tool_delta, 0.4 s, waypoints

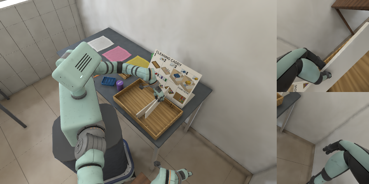R 191 855 161, 0 100 0, 95 0 32, 81, tips 13 -10 103, 18 89 104, 3 90 105. L 134 878 631, 2 100 3, -77 -1 63, 2, tips 14 -30 104, 17 -44 105, 8 -45 105. Base. Camera 1858, 0 78 62, 100 0 0

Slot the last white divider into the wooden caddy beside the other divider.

R500500500500500500500 L518461521501500512498t503473487i499517491m497509496 B500500500
